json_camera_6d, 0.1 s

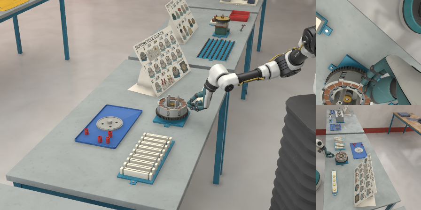R 153 -6 2070, -86 26 44, 41 86 30, 0, tips 14 41 123, 23 52 125, 5 51 124, -10 43 56, -22 42 50. Base. Camera 1054, 1 -88 -47
{"arm": {"position": [0.153, -0.006, 2.070], "rotation": [0.302, -0.445, 0.843, 0.413, 0.858, 0.305], "gripper": 0.000, "thumb": [0.014, 0.041, 0.123], "index": [0.023, 0.052, 0.125], "middle": [0.005, 0.051, 0.124], "ring": [-0.010, 0.043, 0.056], "little": [-0.022, 0.042, 0.050]}, "base": [0.000, 0.000, 0.000]}

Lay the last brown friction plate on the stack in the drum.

{"arm": {"position": [0.171, -0.001, 2.066], "rotation": [0.299, -0.445, 0.844, 0.408, 0.859, 0.308], "gripper": 0.009, "thumb": [0.014, 0.032, 0.124], "index": [0.024, 0.060, 0.125], "middle": [0.005, 0.061, 0.125], "ring": [-0.010, 0.042, 0.058], "little": [-0.021, 0.041, 0.051]}, "base": [0.000, 0.000, 0.000]}
